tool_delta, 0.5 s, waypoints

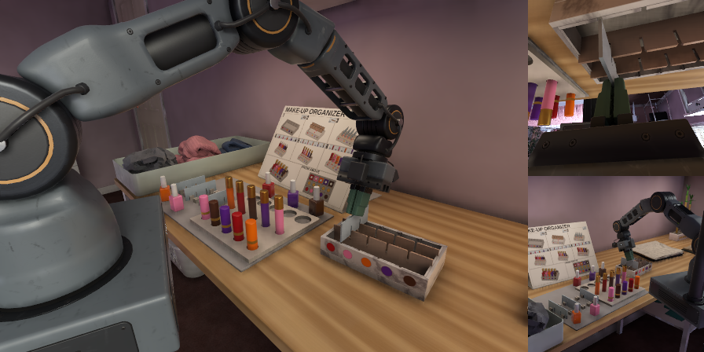R 179 261 510, -30 90 -31, 71 0 -71, 2. Base. Camera 358, -2 33 94, 100 5 0

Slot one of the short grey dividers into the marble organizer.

R503500505500500499498 B500500500
